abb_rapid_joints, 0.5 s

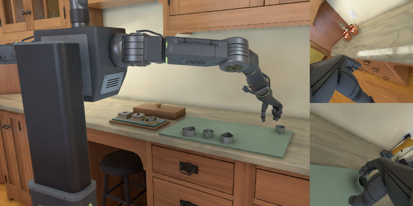R joints 83 70 -110 65 65 -40 61, 539 -604 69, 0 2 -100, 71 -71 -1, 53, tips 13 7 104, 20 72 105, 6 72 105, -8 34 55, -18 33 50. L joints 90 130 -93 132 58 -64 55, 269 540 201, 0 0 -100, -71 -70 0, 81, tips 13 10 103, 18 -89 104, 3 -90 105, -11 -90 102, -24 -88 86. Torso joints 842. Base. Camera -660 -617 403, 88 42 -22, 43 -90 -3
T_ROB_R: MoveAbsJ [83.2,69.7,-110.4,65.0,65.3,-39.9,60.8], vmax, fine, tool0;
T_ROB_R: g_MoveTo 52.8;
T_ROB_R: Set_thumb [12.5,6.7,104.2];
T_ROB_R: Set_index [19.7,72.2,105.4];
T_ROB_R: Set_middle [5.7,71.8,104.7];
T_ROB_R: Set_ring [-8.0,33.8,55.0];
T_ROB_R: Set_little [-17.5,32.5,49.8];
T_ROB_L: MoveAbsJ [90.2,129.5,-93.3,132.1,58.4,-63.7,55.0], vmax, fine, tool0;
T_ROB_L: g_MoveTo 80.6;
T_ROB_L: Set_thumb [12.7,10.4,103.3];
T_ROB_L: Set_index [17.7,-89.0,104.3];
T_ROB_L: Set_middle [3.3,-89.5,105.3];
T_ROB_L: Set_ring [-10.5,-90.1,102.1];
T_ROB_L: Set_little [-23.6,-87.9,85.7];
Set_torso [842.4];
Set_base [0.0,0.0,0.0];

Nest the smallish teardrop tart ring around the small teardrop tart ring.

T_ROB_R: MoveAbsJ [78.0,62.0,-108.6,47.3,71.0,-39.7,60.4], vmax, fine, tool0;
T_ROB_R: g_MoveTo 52.6;
T_ROB_R: Set_thumb [12.6,6.5,104.2];
T_ROB_R: Set_index [19.6,72.4,105.4];
T_ROB_R: Set_middle [5.8,72.0,104.7];
T_ROB_R: Set_ring [-8.0,33.8,54.3];
T_ROB_R: Set_little [-17.3,32.5,49.8];
T_ROB_L: MoveAbsJ [90.2,129.6,-93.3,132.1,58.4,-63.7,54.9], vmax, fine, tool0;
Set_base [-0.1,0.0,0.0];
